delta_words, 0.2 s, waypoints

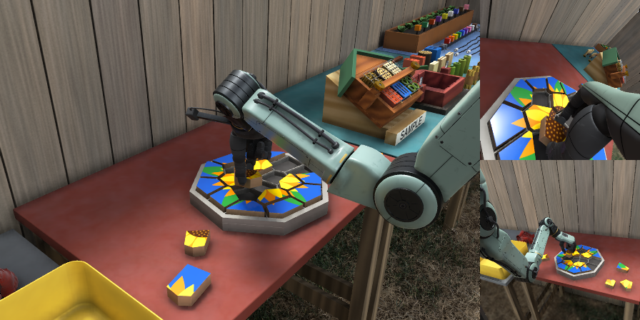R 15 514 913, -1 100 0, 34 0 94, 21, tips 19 27 148, 20 80 150, 8 54 76, -13 52 67. Base. Camera 606, 0 47 88, 100 0 0

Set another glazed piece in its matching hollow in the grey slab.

R right 41 down 4 away 25 cw 18 tipright 1 close 15t501519496i503483495m500500500r500500500 B500500499
